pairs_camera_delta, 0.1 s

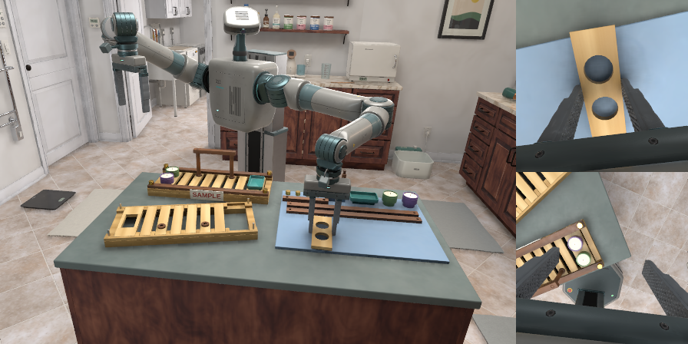R -428 -230 1285, -2 91 41, -78 -27 57, 128. L 193 172 1122, -2 91 41, -98 -9 15, 57. Base. Camera 636, 2 -91 -40

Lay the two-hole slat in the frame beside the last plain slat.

R: position x=+0 y=+0 z=+0 rotation rx=-0.1 ry=+0.0 rz=+0.0 | L: position x=-24 y=-32 z=-8 rotation rx=-0.1 ry=-1.8 rz=-0.8 grip=-11 | base forward=+0 left=+0 turn_left=+0.0
